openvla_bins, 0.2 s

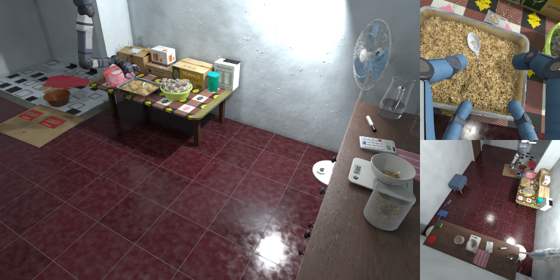R -651 -570 2415, 36 22 91, 58 71 -40, 77, tips 0 -47 147, 47 0 147, 0 47 146, -47 0 147. Base. Camera 1172, 2 -81 -59

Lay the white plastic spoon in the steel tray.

done
